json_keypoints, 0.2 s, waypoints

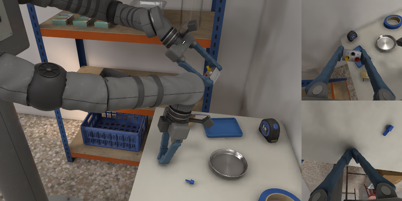R 589 19 15, -19 -10 -98, 47 -88 0, 0. L 695 237 207, 79 -4 -61, -33 -87 -38, 49. Camera 696 -534 614, -21 80 -56, 97 26 0
{"right": {"points": [611.9, 31.3, 132.4, 583.9, 27.9, 15.3, 593.3, 10.2, 15.3]}, "left": {"points": [599.4, 241.8, 279.9, 683.3, 207.8, 193.9, 705.8, 267.1, 219.8]}}

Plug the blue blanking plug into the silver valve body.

{"right": {"points": [611.9, 31.1, 132.5, 583.9, 27.7, 15.4, 593.2, 10.1, 15.4]}, "left": {"points": [599.3, 241.7, 280.2, 684.8, 212.0, 196.1, 704.1, 262.8, 218.3]}}
